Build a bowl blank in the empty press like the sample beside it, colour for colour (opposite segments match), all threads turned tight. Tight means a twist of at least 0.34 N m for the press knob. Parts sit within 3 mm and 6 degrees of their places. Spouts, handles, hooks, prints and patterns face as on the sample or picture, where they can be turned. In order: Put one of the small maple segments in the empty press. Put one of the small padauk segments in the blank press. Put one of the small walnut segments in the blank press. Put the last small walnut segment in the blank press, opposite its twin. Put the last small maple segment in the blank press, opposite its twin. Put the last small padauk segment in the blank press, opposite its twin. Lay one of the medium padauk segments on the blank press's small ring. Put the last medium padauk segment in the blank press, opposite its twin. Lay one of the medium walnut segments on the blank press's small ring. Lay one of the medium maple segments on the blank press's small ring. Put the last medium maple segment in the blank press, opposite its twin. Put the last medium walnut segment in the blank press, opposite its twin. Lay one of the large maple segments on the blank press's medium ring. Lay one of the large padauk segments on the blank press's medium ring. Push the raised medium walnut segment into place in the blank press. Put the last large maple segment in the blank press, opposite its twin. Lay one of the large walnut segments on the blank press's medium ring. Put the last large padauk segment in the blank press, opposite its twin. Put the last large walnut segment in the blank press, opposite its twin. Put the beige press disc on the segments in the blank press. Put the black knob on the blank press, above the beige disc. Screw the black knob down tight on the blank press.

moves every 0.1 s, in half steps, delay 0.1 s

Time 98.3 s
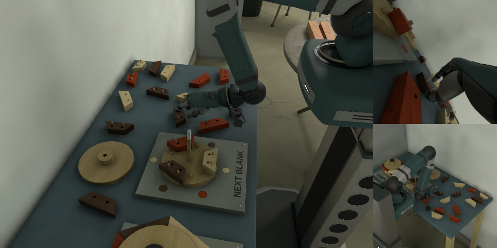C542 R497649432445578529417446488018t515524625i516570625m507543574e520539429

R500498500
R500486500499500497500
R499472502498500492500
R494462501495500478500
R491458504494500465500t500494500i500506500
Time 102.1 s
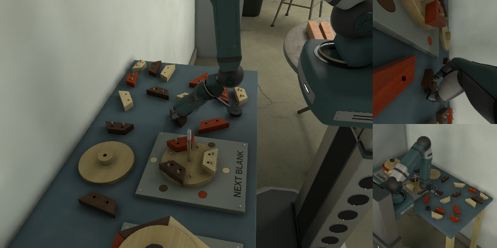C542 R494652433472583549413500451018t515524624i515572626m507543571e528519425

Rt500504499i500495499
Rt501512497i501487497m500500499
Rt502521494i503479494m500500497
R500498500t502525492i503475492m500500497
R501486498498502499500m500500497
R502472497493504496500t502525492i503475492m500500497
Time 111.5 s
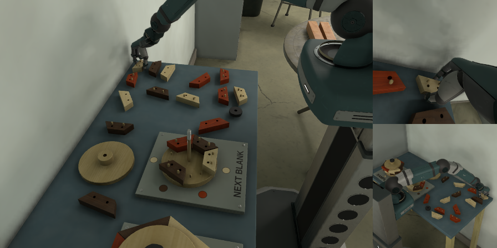C542 R450652520494600493427500568023t515520625i515573625m507543574e533546465

R502502501493514507500
R503500502486526515500m500500498
R505502503482536521500
R508502503480542528500t501503499
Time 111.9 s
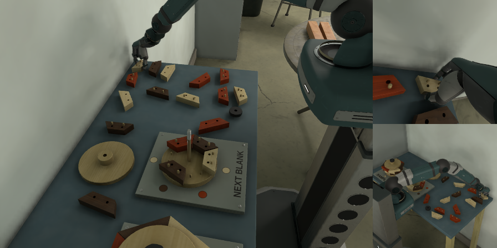C542 R450652520487599489434500575022t515521625i515572626m507543572e533546465

R507502500482540529500
R504502500487530525500
R503502502492518516500t500502500
R502500501496510507500t500501500i500499500
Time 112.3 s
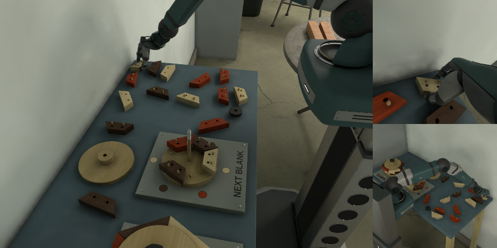C542 R450652520465592483457500590022t515521624i515572626m507543571e534544466

R500498500499502502500t500499500i500501500
R498500499505490492500t500497500i500504500
R497500498509480482500t500495500i500506500
R494498498514468474500t500495500m500500502
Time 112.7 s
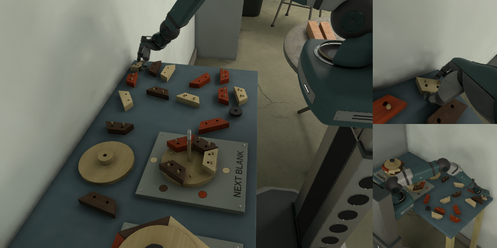C542 R450652520464592483458500591024t515520624i515574626m507543571e534544466

R494498498518460471500
R494498498517466477500m500500502
R497498498511476486500
R498498499505488492500m500500501
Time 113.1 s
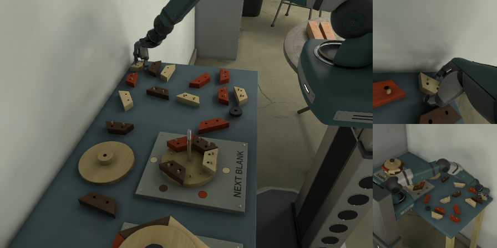C542 R450652520484598488437500578031t515515624i515578626m507543573e533545466

R500500500
R500500500500500500500
hold
R500500500t500505500i500494500
R500500500504494498500
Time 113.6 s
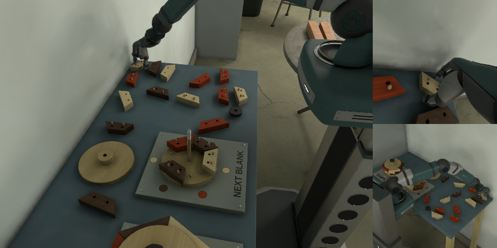C542 R450652520488599490433500575031t515515624i515578626m507543574e533546465

R498500499506488494500t500505500i500494500
R498500499506490494500t500504500i500494500
Rt500504500i500494500
Rt500504500i500494500
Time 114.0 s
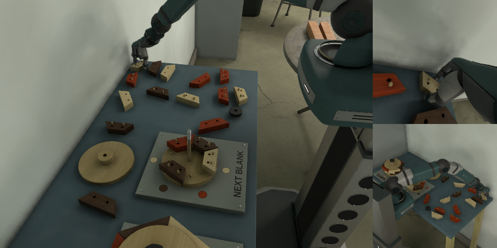C542 R450652520492599492429500571022t515520624i515571626m507543574e533546465

Rt500501500i500497500
Rt500502499i500496499m500500499
R500500500499502502500i501497499m500501498
R503500499495508504500t501505499i501495499
R505500496492516509500t500505500m500500498
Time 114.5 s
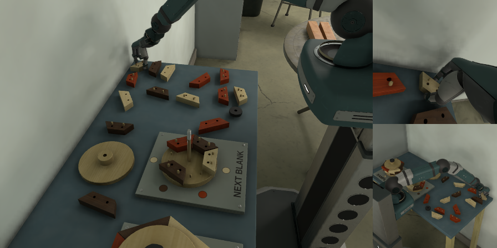C542 R450652520491599492429500571020t515521624i515568626m507543573e533546465

R509500494485528516500
R511500490481538523500
R511500490483534523500
R509502494489522517500
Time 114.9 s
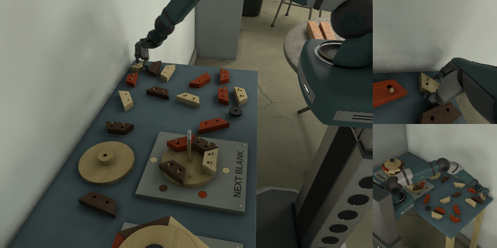C542 R451652518479597485444500583019t515522625i515568626m507543571e534543465

R505502496496512510500
R501500498498504503500
hold
hold
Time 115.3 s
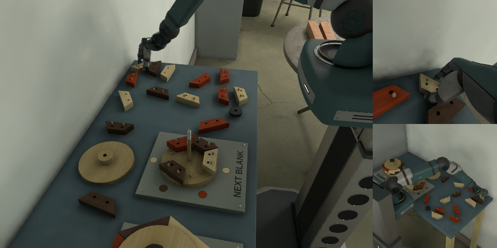C542 R452652517469594483453500588019t515522625i515568626m507543571e534542465

Rt501507499i500493499
Rt502515497i502486496m500500499
Rt503524493i503477492m500500497
R500498500t503528491i504473490
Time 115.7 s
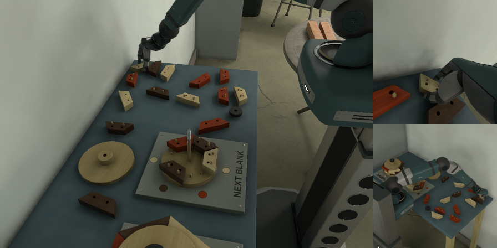C542 R452652517469594483453500588018t515522625i515567626m507543571e534542465

R500488496m500500497
R502474489m500500497
R508458465500496500500m500500497
R515448439500492500500
